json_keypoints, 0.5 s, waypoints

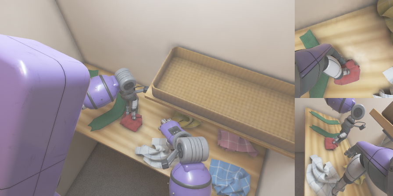R 380 -131 963, 0 0 -100, 65 76 0, 96, tips 15 -12 123, 21 106 124, 4 107 125, -13 107 122. L 455 69 843, -63 -25 -73, -68 -27 68, 3, tips 19 -40 124, 22 -59 126, 6 -56 125, -13 -51 121. Base. Camera 132 -212 1748, 42 26 -87, 44 -90 -5
{"right": {"points": [380.1, -130.7, 1082.6, 342.5, -174.8, 962.6, 417.4, -86.3, 962.6], "thumb": [15.1, -12.1, 123.1], "index": [21.0, 106.0, 124.1], "middle": [4.0, 106.5, 125.3], "ring": [-12.5, 106.7, 121.6]}, "left": {"points": [531.4, 99.0, 930.8, 447.8, 65.8, 850.6, 463.2, 71.8, 835.3], "thumb": [19.4, -40.0, 123.7], "index": [21.7, -59.2, 126.1], "middle": [5.8, -56.0, 124.9], "ring": [-12.9, -50.7, 121.3]}, "base": [0.0, 0.0, 0.000]}

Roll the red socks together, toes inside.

{"right": {"thumb": [14.9, -12.0, 123.1], "index": [21.1, 105.6, 124.3], "middle": [3.9, 106.3, 125.3], "ring": [-12.6, 106.7, 121.6]}, "left": {"points": [546.8, 105.6, 912.5, 458.2, 69.3, 839.4, 470.7, 74.4, 824.6], "thumb": [21.6, -80.4, 99.0], "index": [18.8, -30.5, 111.6], "middle": [4.8, -43.9, 118.3], "ring": [-12.9, -50.6, 121.3]}, "base": [-0.1, 0.1, 0.000]}
